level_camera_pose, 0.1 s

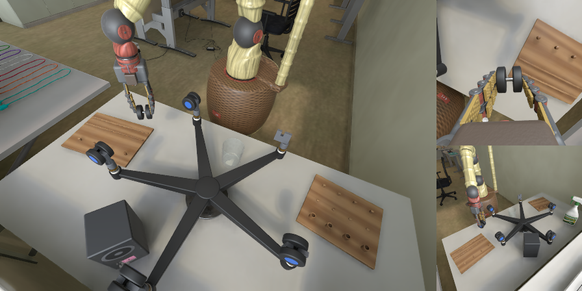R -258 502 579, -1 100 1, -98 -1 -18, 49. Base. Camera 679, 4 78 63, 100 -6 0
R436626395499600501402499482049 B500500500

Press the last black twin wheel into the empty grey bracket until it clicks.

R451622391500600500404500472040
